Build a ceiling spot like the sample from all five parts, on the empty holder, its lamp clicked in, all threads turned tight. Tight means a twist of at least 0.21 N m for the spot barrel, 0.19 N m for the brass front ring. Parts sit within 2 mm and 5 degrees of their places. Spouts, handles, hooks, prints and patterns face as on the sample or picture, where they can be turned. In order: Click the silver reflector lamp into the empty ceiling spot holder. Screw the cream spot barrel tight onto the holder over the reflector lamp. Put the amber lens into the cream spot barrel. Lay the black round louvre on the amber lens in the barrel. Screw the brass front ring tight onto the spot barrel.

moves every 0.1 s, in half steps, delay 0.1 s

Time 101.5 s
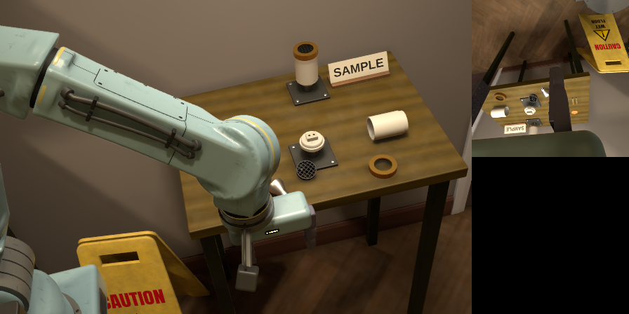C545 R484658365501600500402501479072e411572372

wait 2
R499500502 B500500499
R500500504 B500500498
R500500504500498500500 B500500497
R499500506 B500500495
R498500508500498500500 B500500494
R499500511500496500500 B500500494
R499500511 B500500493
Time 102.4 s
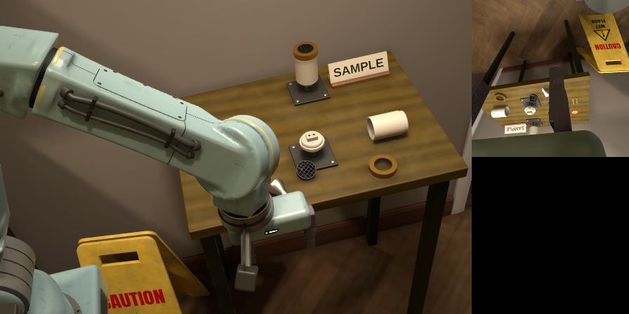C545 R484658366501600500402501479072e411572372

R499500511500496500500 B500499491
R498500512500496500500 B500499490
R498500515500496500500 B500500489
R496500516500496500500 B500500489
R496500516500496500500 B500500488
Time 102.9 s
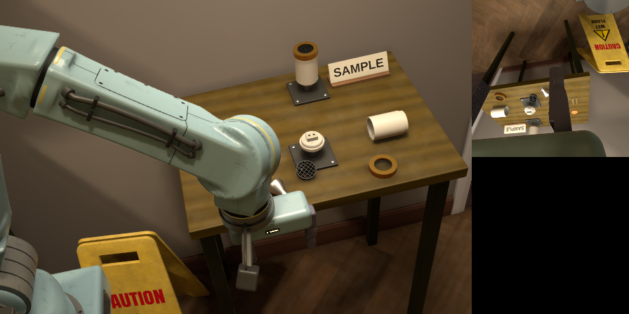C545 R484658366501600500402501479072e411572372

R499500518500494500500 B500499487
R498500520500494500500 B500499485
R497500521500494500500 B500499484
R497500521500494500500 B500500484
R496500523500494500500 B500500484
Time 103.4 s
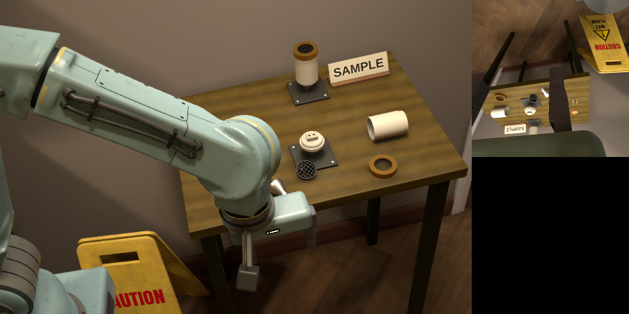C545 R484658365501600500402501479072e411571371

R495500525500492500500 B500500483
R495500525500492500500 B500499481
R495500525500492500500 B500499480
R494500527500492500500 B500499480
R495500529500492500500 B500500480
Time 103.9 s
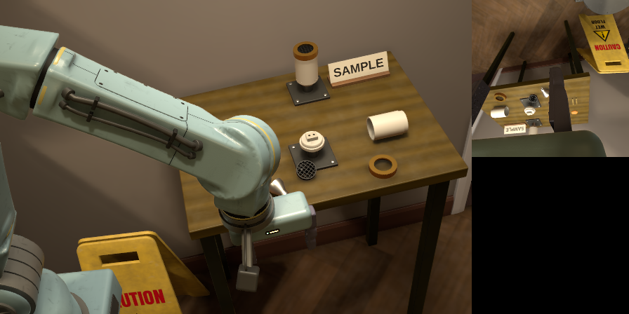C545 R484658365501600500402501479072e411571371

R496500528500492500500 B500500479
R495500529500492500500 B500499478
R495500529500492500500 B501499478
R495500529500492500500 B501499478
R494500531500490500500 B500499477
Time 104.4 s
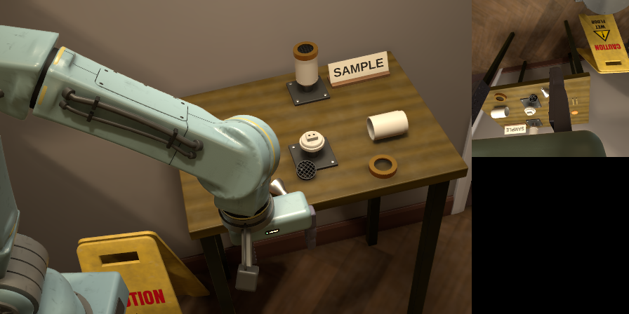C545 R484658366501600500402501479072e412571370

R495500529502490501500 B500499477
R496500532500492500500 B500500476
R496500532500492500500 B500500476
R493500533500490500500 B500499476
R495500534500490500500 B500499476
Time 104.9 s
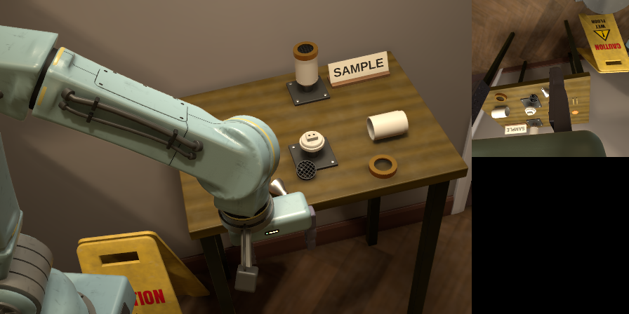C545 R484658365501600500402501480072e412570370

R495500534500490500500 B500499475
R493500533500490500500 B500500474
R494500531500490500500 B501500475
R495500534500490500500 B501499475
R496500532500490500500 B500499475
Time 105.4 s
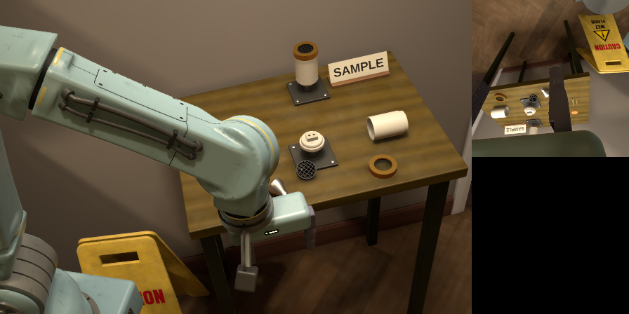C545 R484658365501600500402501479072e412570369

R496500532500490500500 B500499475
R492498535500490500500 B500499475
R495500534502490501500 B500499476
R496500532502490501500 B501500475
R495500534500492500500 B501500475
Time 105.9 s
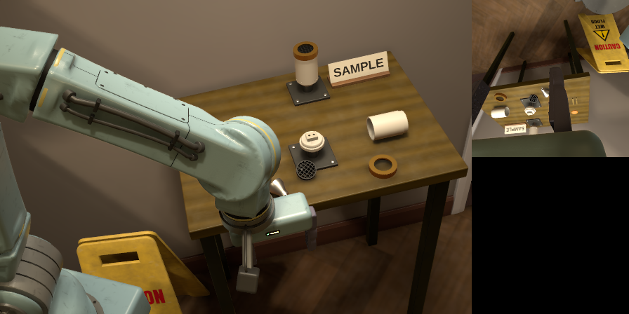C545 R484658365500600500402500479072e412570368

R495500534500492500500 B500499476
R496502528500490500500 B500499476
R495500529500490500500 B500500477
R494500531500490500500 B500500477
R495500529500492500500 B500500478
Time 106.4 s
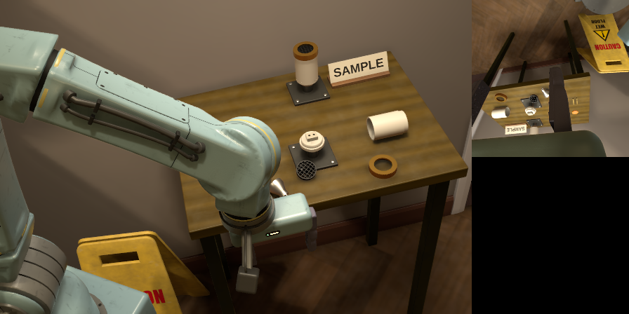C545 R484658365500600500402500480072e412569368

R495500529500492500500 B501499478
R495498529500492500500 B501499479
R496500528500492500500 B500499479
R497500526500492500500 B500500479
R495500525501492498500 B500500480
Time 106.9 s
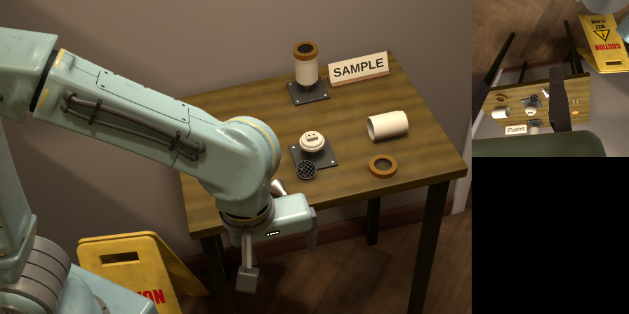C545 R484658364500600500402500480072e413569367

R496500528500492500500 B500500481
R497500521500494500500 B501500482
R498500524500494500500 B500500483
R497500521500494500500 B500499484
R497500519500494500500 B500500484
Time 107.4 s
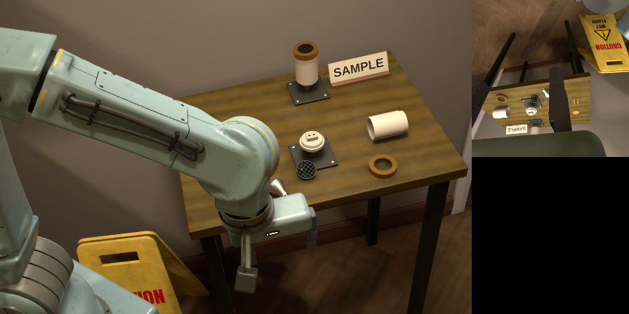C545 R484658364501600500402501480072e412569366

R498500520500494500500 B501500485
R497500519500494500500 B500500486
R498500517500494500500 B500499487
R498500515502494501500 B500500488
R498500515 B500500489
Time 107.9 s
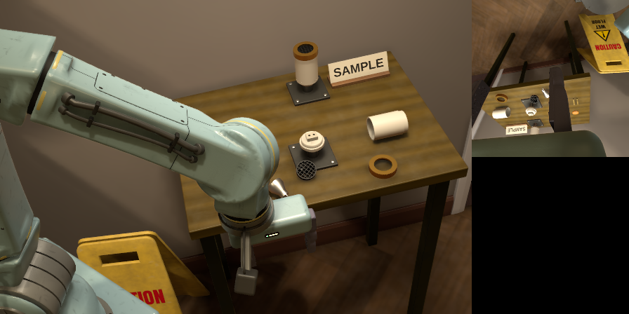C545 R484658364501600500402501480072e412569366

R499500513500496500500 B500500490
R499500511 B500500491
R500500512500498500500 B500500492
R500500509500498500500 B500500493
R500500509500496500500 B500500494
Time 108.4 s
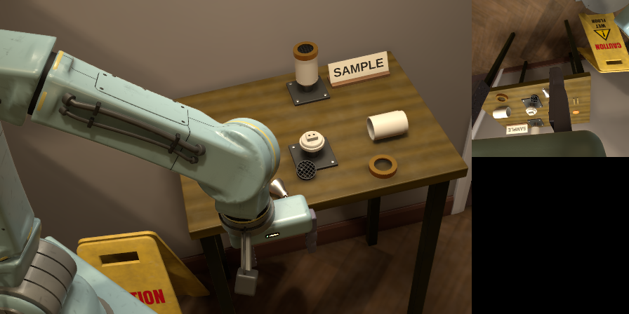C545 R484658364500600500402501481072e413569366

R499500506 B500500495
R500500504 B500500496
R500500504 B500500497
hold
hold
hold
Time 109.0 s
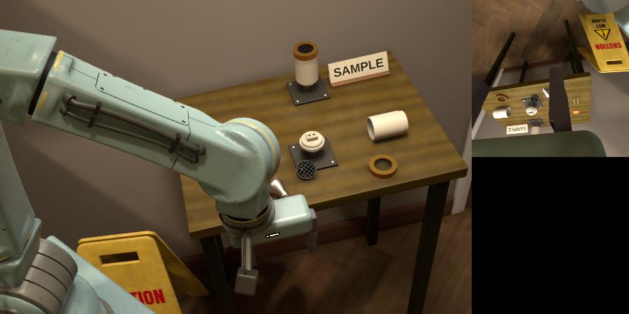C545 R484658364500600500402501481072e413569365

R500506509498498499500
R500512521496496500500
R502520538491494500500
R501530551488492498490
R503540570484490496500
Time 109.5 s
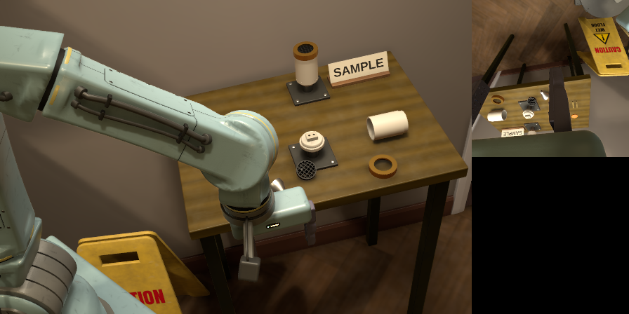C545 R485662370501600496403500477072e414569366

R503546586481488494483
R503550593479486493500
R503552593479486493500
R503554593479486493500
R503554598479484493500
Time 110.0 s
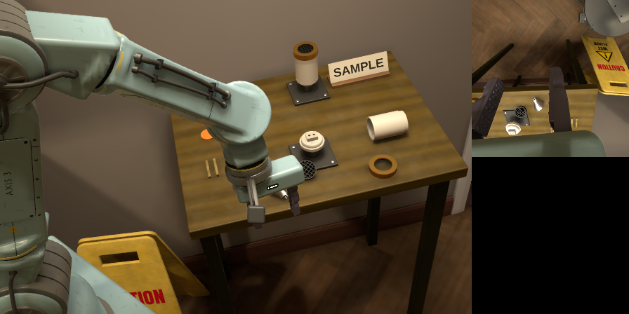C545 R485675394508597478406500466053e425572374

R503554598478484490500
R505552594479486488500
R505552594481486489500
R505552594480486491500
R504552596481486489500
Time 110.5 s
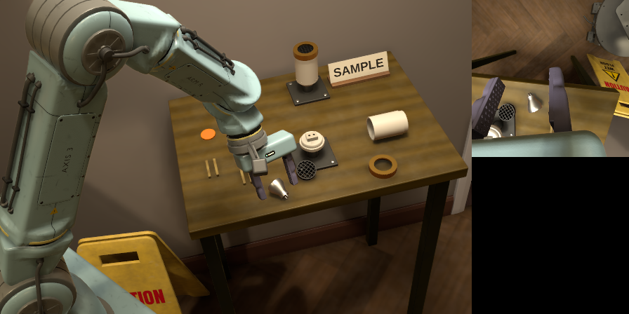C545 R486691423522589460412500452053e443585400

R504554596482486488500
R505554587482484488500
R504554575482486488500
R502548558485488490500e507558570
R504540543489490491500
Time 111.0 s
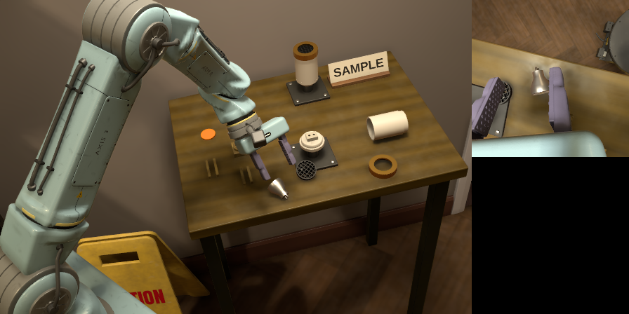C545 R487704444536579450419500442053e447599421

R503528524492492493500
R501520510495496497500
R499510502496498498500
hold
hold
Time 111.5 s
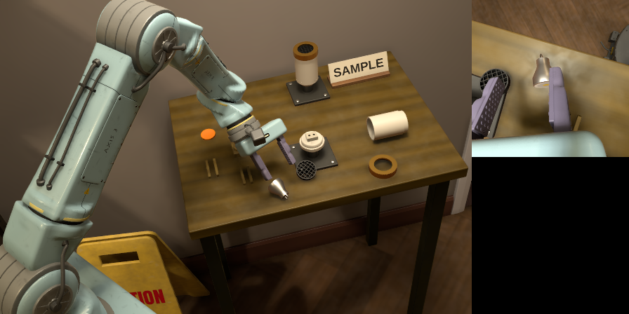C545 R487710448541574447421500438053e447607430

hold
R498508499502498501500
R495518497
R493528496500498500500
R493536496500496500497
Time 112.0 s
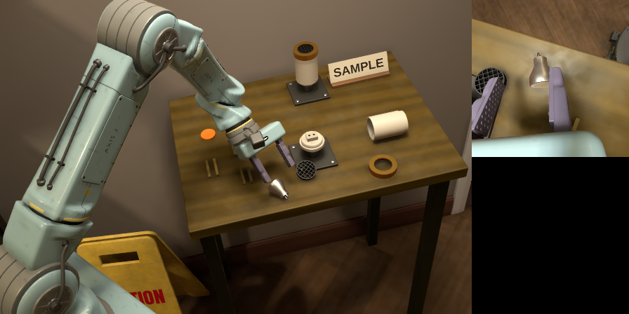C545 R486712448542575448422500437053e447608430

R495538497
R498532499502498501494
R501524503
R504516505500500500497
hold
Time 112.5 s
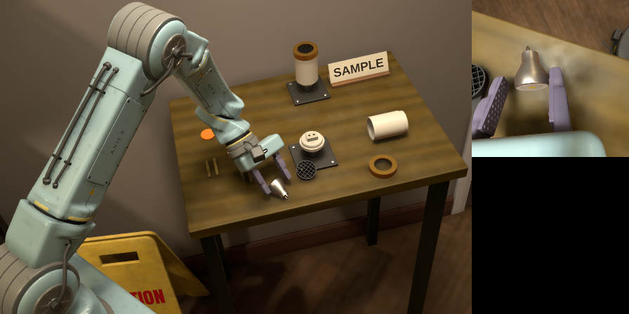C545 R486721448543575449423500436045e449613434

R504504502
R502500501
R500500500500500500493
hold
hold
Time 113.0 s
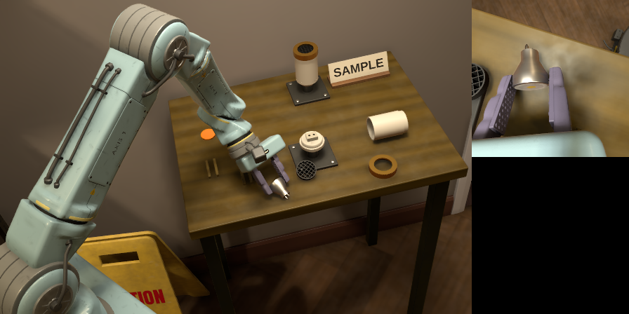C545 R486721448543575449423500436037e449614434

hold
R500500500500500500463
hold
hold
hold
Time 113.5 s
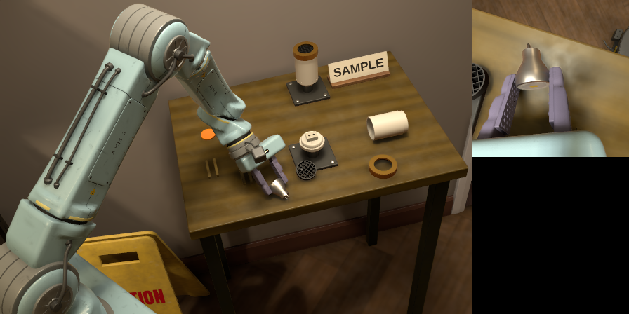C545 R486721448543575449423500436033e449614434

hold
hold
R502492501
R502484501502498501500
R504476505506494506500
R508470507512488511500
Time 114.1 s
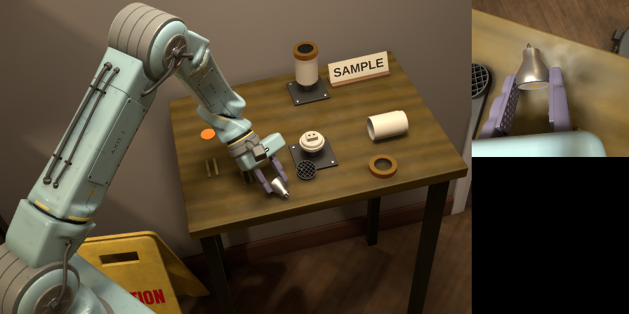C545 R486719448543576450424500435033e449611432

R514462512518484517500
R519458515523480524500
R523458520528474532500
R527462522530470537500
R529464525528466541500e559490405
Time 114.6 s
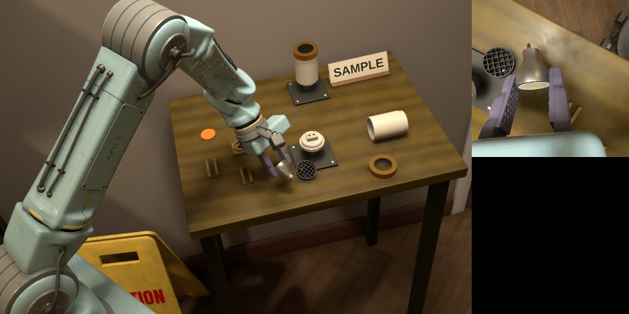C545 R490710452534589471436499423033e453602418

R532466525526466544500
R533466523525468546500
R532466525522468547500
R533468527520466547500
R534470526514466549500
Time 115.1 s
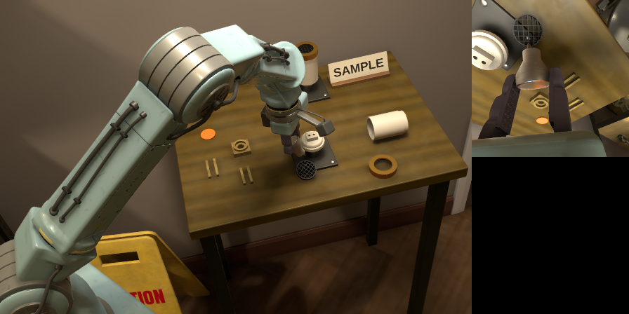C545 R499700458500600498463499407033e470605397

R533478523510468549500
R527488522507470545500
R521498516506474540500
R514504512503480531500
R510508508501486523500
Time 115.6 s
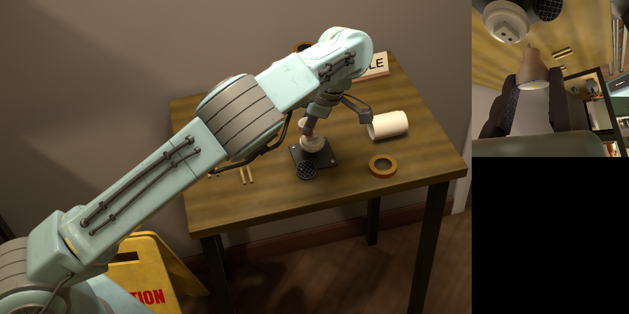C545 R507694464459591502493499400033e483625398

R504510505498490515500
R502508501
R500504500501498503500
hold
R500500500500500500500
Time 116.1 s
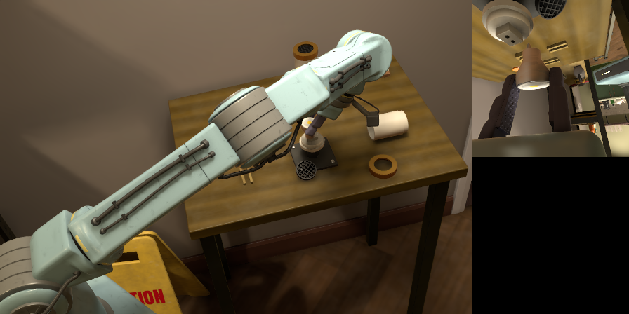C545 R508696465448586498501499400033e485634404

hold
R502502505
R502504513
R502506522
R504506525499498497500
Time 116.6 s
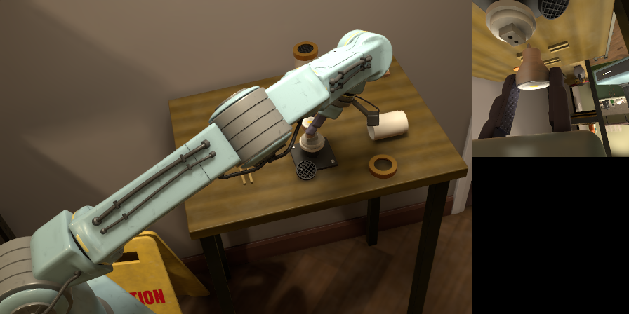C545 R508696466448585498501499400033e485635405

R505506521
R501506510
R501504503
hold
hold
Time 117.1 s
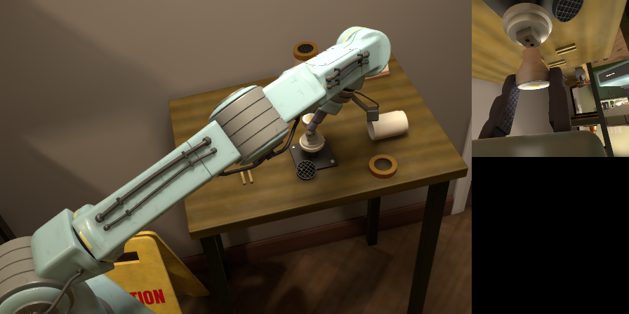C545 R509698470449586498502498400033e484638410

hold
hold
R500500500500498500500
R500504500
R500506500500498500500
R500508500
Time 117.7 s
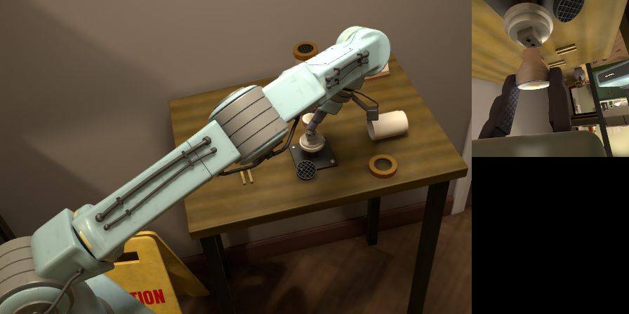C545 R509698470449586497503498400033e484639410

R500512500
R498516499
R498520499
R497524501
R497524501
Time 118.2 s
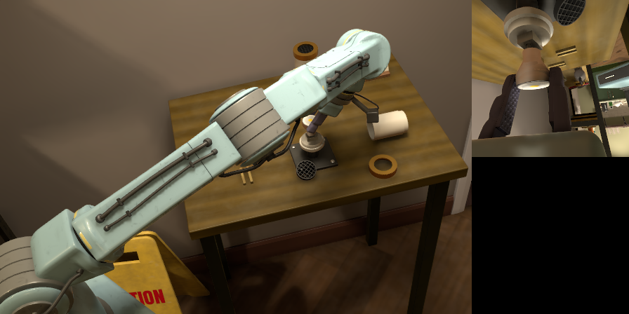C545 R509699470449586498503500400033e484639410

hold
hold
R497524501
R497528501
R497528501
R498526499
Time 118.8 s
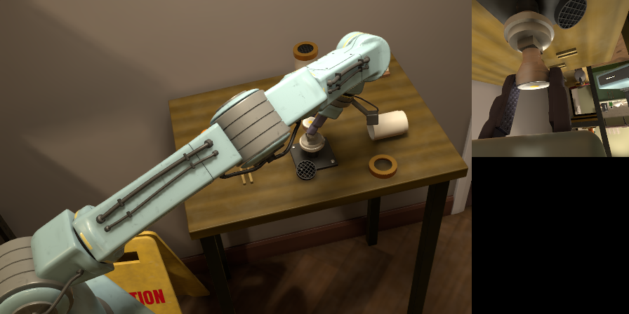C545 R509701470449586498503499400033e485640410

hold
hold
R497516501
R497506501
R497500501
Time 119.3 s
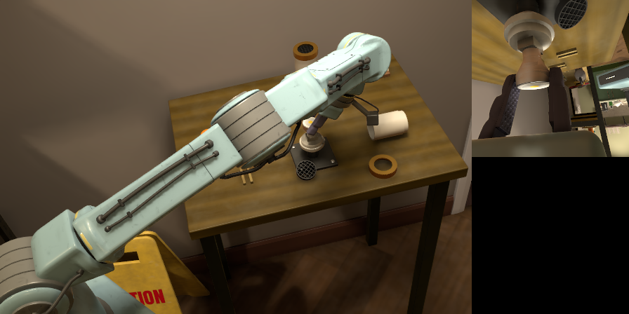C545 R509701470449586498503499400033e485640410

R497496501
hold
hold
R500500500
hold
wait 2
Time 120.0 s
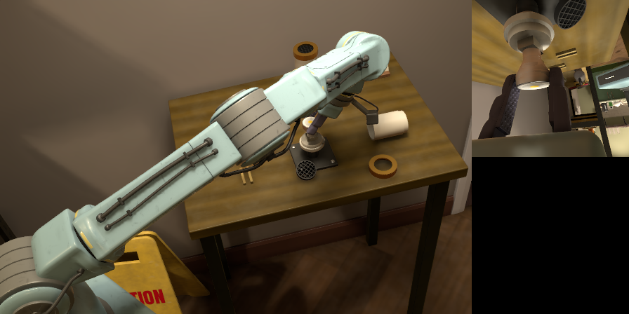C545 R509701470449586497503498400033e484640410

R500500500500500500515
hold
hold
hold
R498500499
R498498495
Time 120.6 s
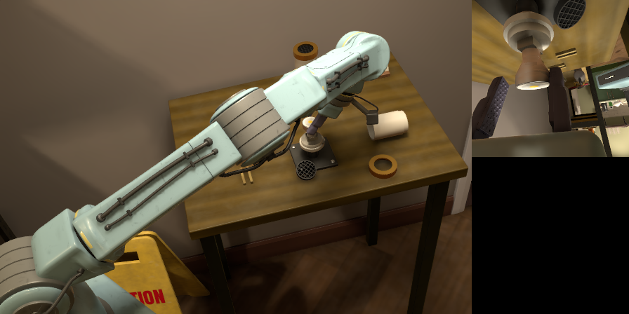C545 R509701470449586497503498400048e484640410

R499492493
R500486496501500498500
R504478500500498496500
R511470501501496489500
R523470504502496480500
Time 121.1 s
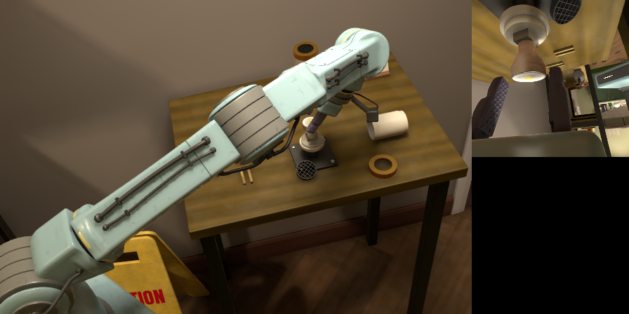C545 R509697469451587497503498400048e484637409

R542472507502494471500
R562484511502492463508
R581500515504490456500
R596514516504490452524
R606528520506490448500
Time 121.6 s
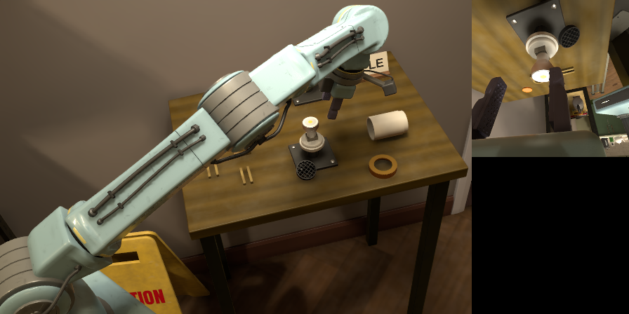C545 R523692472478597497509499400056e481633412

R606534520507490449500
R598536517508488452500
R585538515509488455500
R567534512508492461500
R545530509507494470500
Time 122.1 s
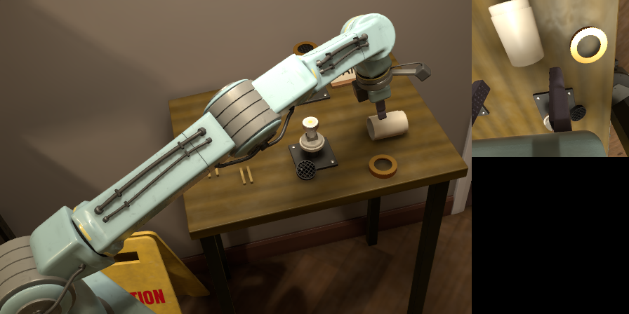C545 R551701477525597504519500402072e482641416

R525524505506494481500
R511516501504496489500
R504508500
hold
hold
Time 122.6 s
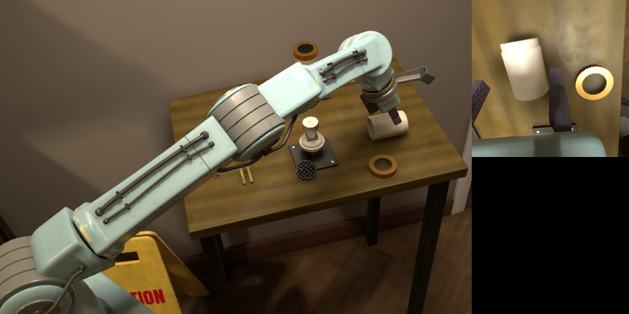C545 R555705478538592509522500402072e483641414

hold
R499508502
R500516504499502497500
R500528509499504497500
R500538512500504500500
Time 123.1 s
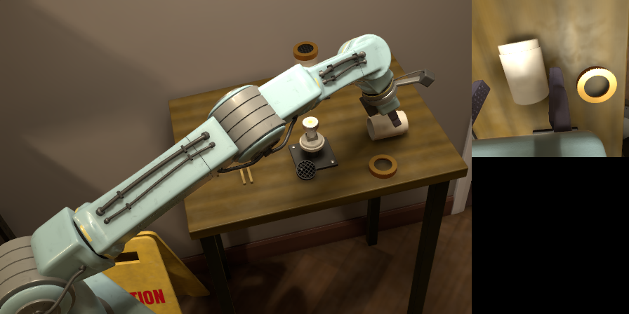C545 R555708478539592508521500402072e483642415

R501540510500504500500
R501538507500502500497e503532506
R499532506
R499528502500502500495
R498520504
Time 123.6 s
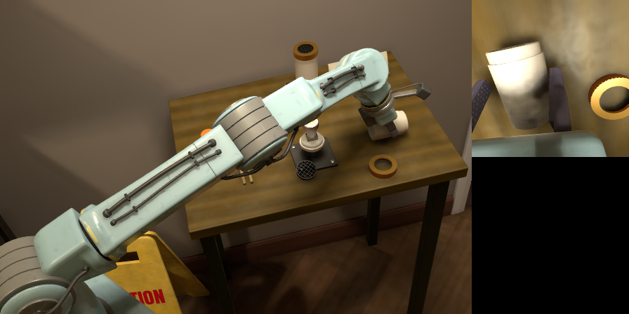C545 R556718481538592507518500402067e483650418

R500514504
R501506503
R499502502
hold
R499500502500500500491
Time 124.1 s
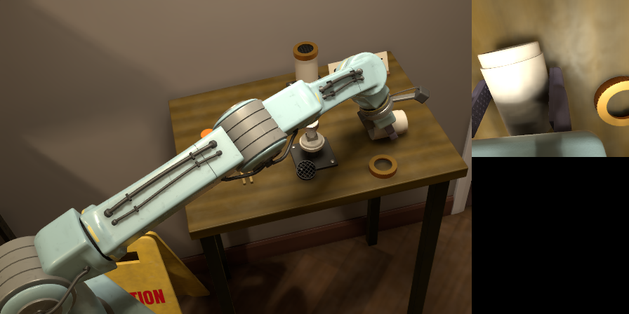C545 R555720481539592507518500402065e483653419

R500500500
hold
hold
R500500500500500500460
R500500500500500500460
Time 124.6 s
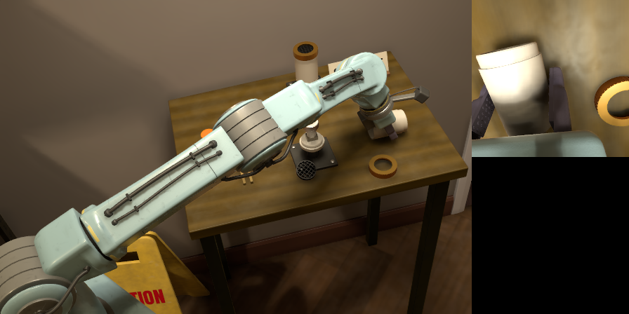C545 R555720481539592507518500402054e483653419

R500500500500500500490
R500500500500500500490
R500500500500500500490
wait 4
R500496500
R498492499500504500500
R490486497500516500500
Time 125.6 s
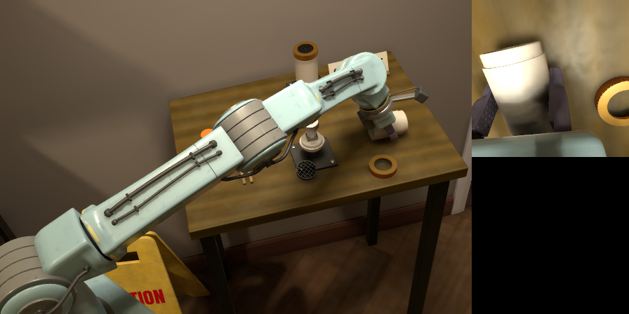C545 R555720481539592507518500402052e483653419

R478486495500530500500
R465490492500548500500
R457496490498560499500
R454496493499568497500
R451498494499570497500
